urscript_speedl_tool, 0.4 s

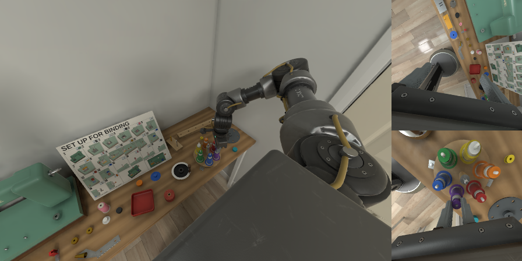R 118 646 468, 0 100 0, -14 0 99, 19. L -425 267 1, 0 100 0, -1 0 100, 110. Base. Camera 748, 0 73 68, 100 0 0

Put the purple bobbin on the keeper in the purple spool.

speedl(in_tool([0.001, 0.000, 0.015, 0.00, 0.00, 0.00]), a=5) # right
rq_move(232) # right
speedl(in_tool([0.000, 0.000, 0.000, 0.00, 0.00, 0.00]), a=5) # left
rq_move(0) # left
set_base([0.000, 0.000, 0.000])
